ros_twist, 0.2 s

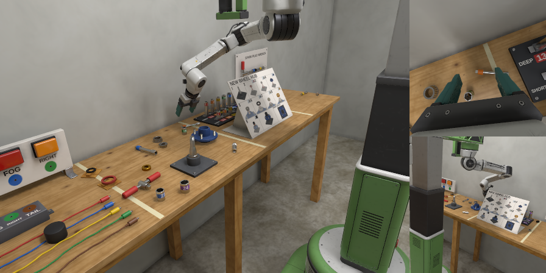R 831 21 103, 53 -12 -84, -22 -97 -1, 76. Base. Camera -145 1046 567, 58 -71 -40, -78 -62 -5

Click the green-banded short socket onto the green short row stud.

twist: {linear: {x: -0.081, y: 0.194, z: -0.032}, angular: {x: -0.05, y: -0.07, z: 0.55}}
gripper: {position: 0.076}
cmd_vel: {linear: {x: 0.000, y: 0.000}, angular: {z: 0.00}}
